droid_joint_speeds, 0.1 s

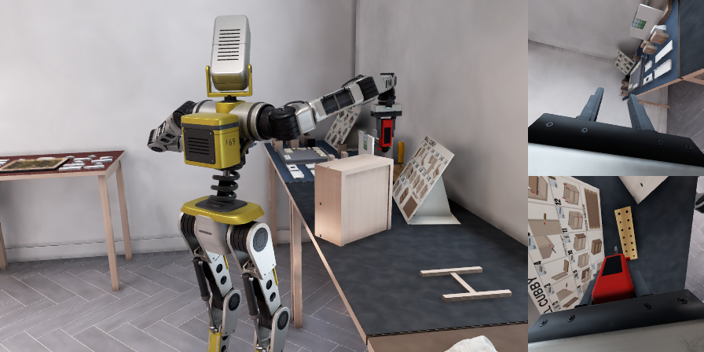R joints 112 33 -118 49 -67 90 148, 582 -333 1106, 1 0 -100, -68 73 0, 42. L joints 25 65 -58 136 -38 -69 3, 465 247 1064, 100 8 0, 0 -1 -100, 44. Torso joints 462. Base. Camera -1172 -1064 1432, 77 59 -25, 60 -80 -3

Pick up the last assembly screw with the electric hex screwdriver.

[0.26, 0.38, -0.03, -0.02, -0.10, 0.27, -0.38, 0.71, 0.00, -0.01, 0.00, 0.00, 0.00, -0.01, -0.01, 0.60, 0.000, 0.000, 0.000, 0.00]
